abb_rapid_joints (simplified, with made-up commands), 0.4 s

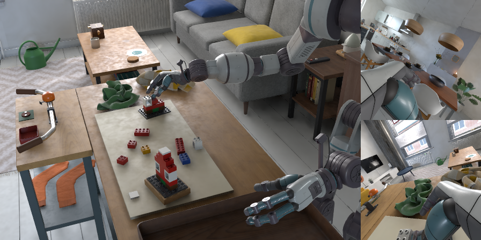R joints -18 31 41 104 1 -46 116, 393 -843 94, 79 -19 -59, -27 -96 -4, 24, tips 23 27 153, 22 89 155, 9 54 92. L joints 28 25 -17 114 12 -41 83, 762 120 287, 57 -72 -39, -82 -53 -22, 119, tips 21 14 152, 30 -130 154, 6 -130 154. Torso joints 545. Base. Camera 1413 649 1030, -53 -67 -52, -77 64 -4
T_ROB_R: MoveAbsJ [-18.1,30.8,40.6,103.8,1.5,-46.5,116.1], v10, fine, tool0;
T_ROB_R: g_MoveTo 24.2;
T_ROB_R: Set_thumb [23.0,26.8,153.3];
T_ROB_R: Set_index [22.0,89.1,154.7];
T_ROB_R: Set_middle [8.6,53.8,92.4];
T_ROB_L: MoveAbsJ [28.0,24.7,-17.4,113.6,12.0,-40.9,83.3], v10, fine, tool0;
T_ROB_L: g_MoveTo 119.0;
T_ROB_L: Set_thumb [21.4,13.5,151.9];
T_ROB_L: Set_index [29.9,-129.6,153.6];
T_ROB_L: Set_middle [5.8,-130.1,154.5];
Set_torso [545.4];
Set_base [0.0,0.0,0.0];

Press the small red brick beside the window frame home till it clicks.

T_ROB_R: MoveAbsJ [-18.1,29.4,39.6,101.4,-0.4,-42.7,116.6], v80, fine, tool0;
T_ROB_R: g_MoveTo 24.9;
T_ROB_R: Set_thumb [19.6,26.5,153.3];
T_ROB_R: Set_index [22.5,88.3,154.6];
T_ROB_R: Set_middle [8.3,54.2,93.0];
T_ROB_L: MoveAbsJ [28.2,24.4,-17.6,113.4,11.7,-41.1,83.3], v10, fine, tool0;
T_ROB_L: Set_thumb [21.3,13.5,151.9];
